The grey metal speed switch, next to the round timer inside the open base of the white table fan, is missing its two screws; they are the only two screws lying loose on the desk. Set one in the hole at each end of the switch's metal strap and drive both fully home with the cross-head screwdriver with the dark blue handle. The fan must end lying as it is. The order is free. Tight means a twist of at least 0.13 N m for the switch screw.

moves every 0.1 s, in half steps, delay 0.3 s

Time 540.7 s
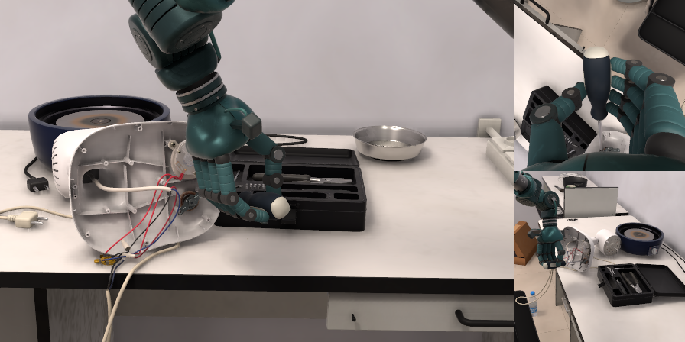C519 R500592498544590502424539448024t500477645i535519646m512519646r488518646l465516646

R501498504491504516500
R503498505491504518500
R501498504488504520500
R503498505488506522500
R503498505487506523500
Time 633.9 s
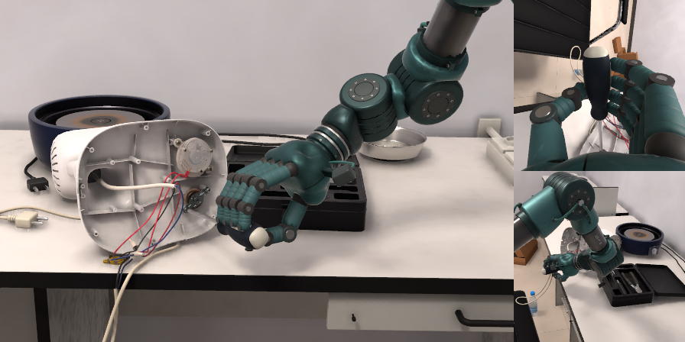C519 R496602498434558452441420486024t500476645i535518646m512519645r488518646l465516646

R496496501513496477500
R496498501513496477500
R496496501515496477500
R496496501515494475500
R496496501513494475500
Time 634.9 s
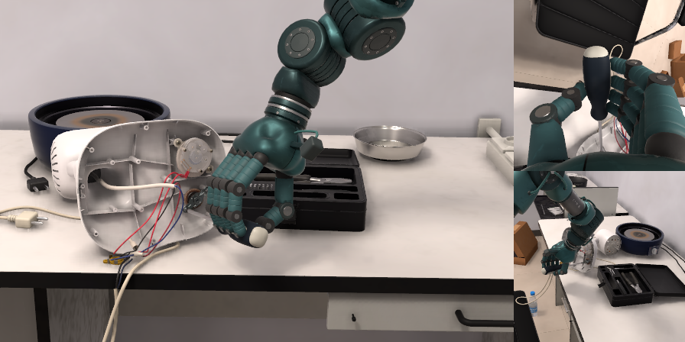C519 R495601498468587464417455466024t500476645i535518646m512519645r488518646l465516646

R494498500513496475500
R494498500515496475500m500488496
R494498500515496477500
R496500501513496477500
R496500501513494477500
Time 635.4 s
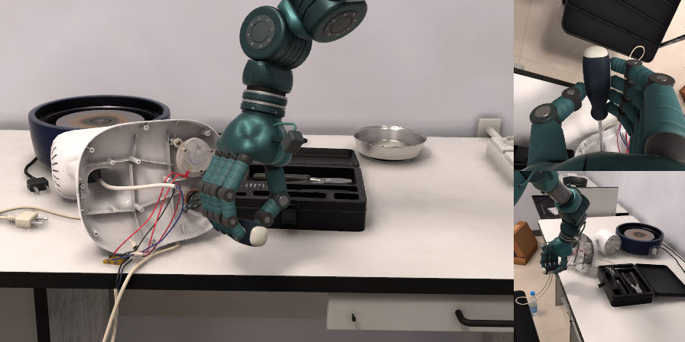C519 R495601498488596473412477458024t500476645i535518646m512519645r488518646l465516646

R494500500515494477500
R494498500515496475500
R494500500513496475500
R494500500513494477500
R494500500515494477500
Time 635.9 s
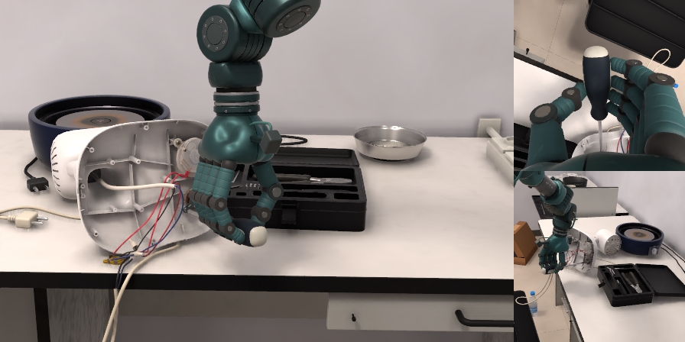C519 R494601497510598485412502453024t500476645i535518646m512519645r488518646l465516646

R494500500515496477500
R494500500515496477500
R496500501513496477500
R496500501509496484500
hold
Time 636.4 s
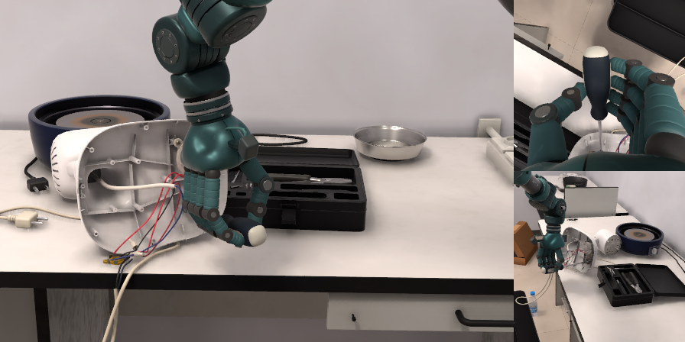C519 R494601497528596495416522451024t500476645i535518646m512519645r488518646l465516646

hold
R499500502
hold
hold
hold
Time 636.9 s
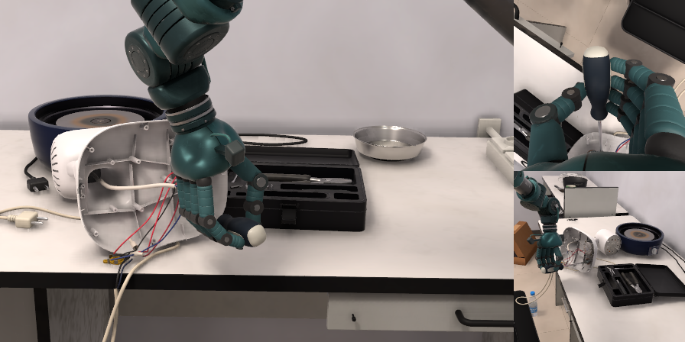C519 R493601497537593500419532450024t500476645i535518646m512519645r488518646l465516646

R500498500
R501498498
R501498496
R502500494
R504498495
R504498495
R501498496
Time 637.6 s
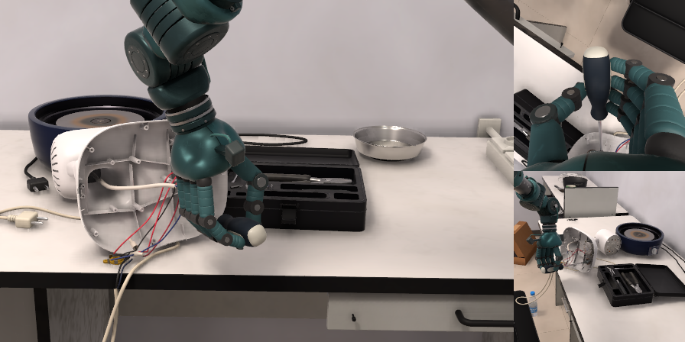C519 R494600496537593500419532450024t500476645i535518646m512519646r488518646l465516646

hold
R501500498
hold
hold
hold
R501498502494502513500
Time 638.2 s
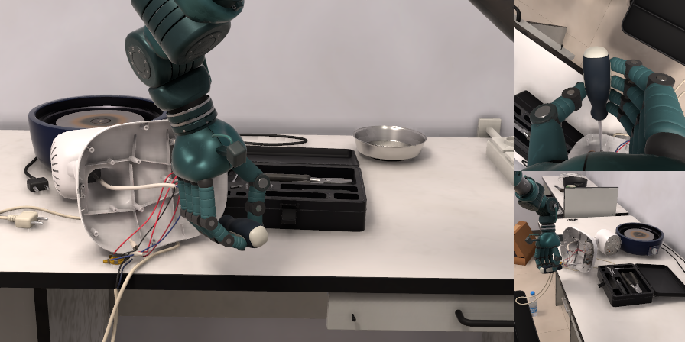C519 R494600495537593500419532450024t500476645i535518646m512519646r488518646l465516646

R505498504487506523500
R507498504483508531500
R505498504483506531500
R505498504483506533500
R505498504483506533500
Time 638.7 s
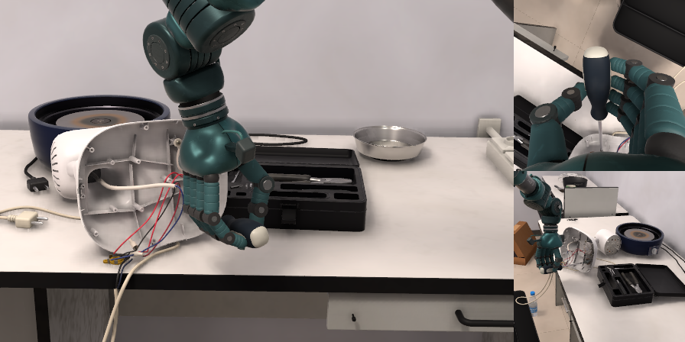C519 R495600496524597493415518451024t500476645i535518646m512519646r488518646l465516646

R505500504481508532500
R505498504481508532500
R505500504481506532500
R505500504483506533500
R505502504483506533500
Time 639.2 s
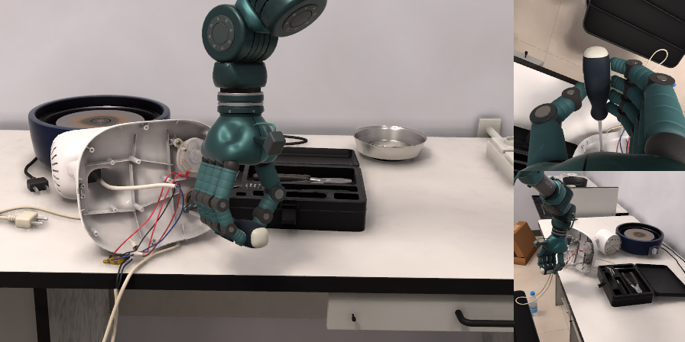C519 R495600496494597476411484457024t500476645i535518646m512519646r488518646l465516646

R505500504483506533500
R505502504481506532500
R506502502481508532500
R505502504483508531500
R505502504483506531500
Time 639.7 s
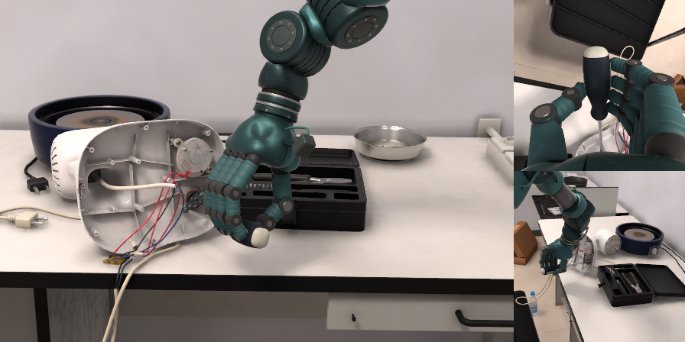C519 R496601497466587463418454466024t500476645i535518646m512519646r488518646l465516646

R504504501483506533500
R506504502483506533500
R505504504483506533500
R503504503481506530500
R504506501481506530500
